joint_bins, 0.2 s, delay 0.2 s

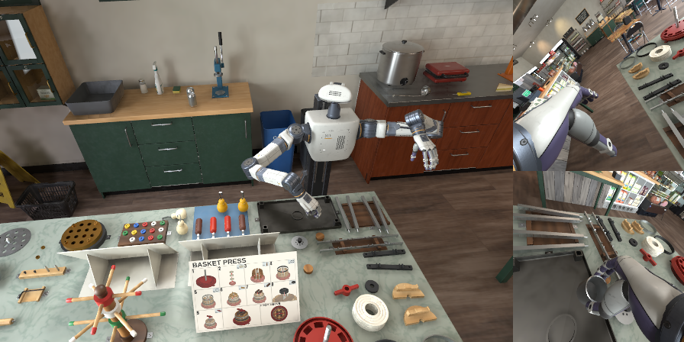R joints 59 56 -47 103 92 -76 -4, 526 -221 112, -20 12 -97, 69 72 -5, 48, tips 15 14 124, 24 77 125, 6 76 125, -10 43 56, -22 42 51. L joints 105 68 -64 121 72 -92 53, 500 300 351, 26 2 -97, -96 -8 -26, 96, tips 15 12 123, 21 -106 124, 4 -106 125, -13 -107 122, -28 -104 102. Torso joints 618. Base. Camera 1623 -580 1274, -78 6 -62, 10 99 -3

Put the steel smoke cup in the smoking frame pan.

109 154 129 152 116 154 130 86 128 128 128 128 128 128 128 128 128 128 128 128 128 128 128 128 128 128 128 128 128 128 255 128 128 128 128 128 128 128 128 128 128 128 128 128 128 128 128 128 128 128
